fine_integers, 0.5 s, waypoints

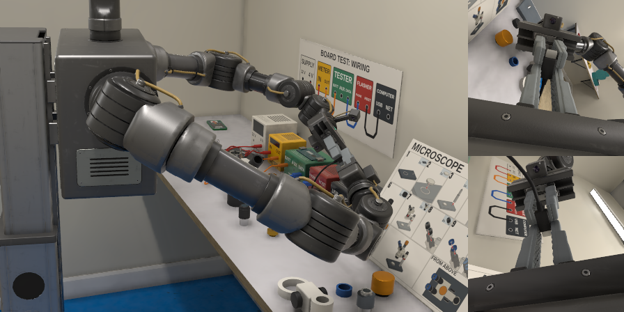R 601 26 240, 10 94 33, -64 -19 75, 15. L 585 47 232, -5 -96 -28, -64 -19 75, 15. Base. Camera 4 -1352 716, 22 93 -31, 98 -22 3
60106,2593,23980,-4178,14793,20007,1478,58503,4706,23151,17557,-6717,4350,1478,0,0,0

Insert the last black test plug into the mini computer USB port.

59912,1303,23550,-4190,14771,20031,2878,58522,4705,23111,17584,-6695,4367,0,12,0,-4
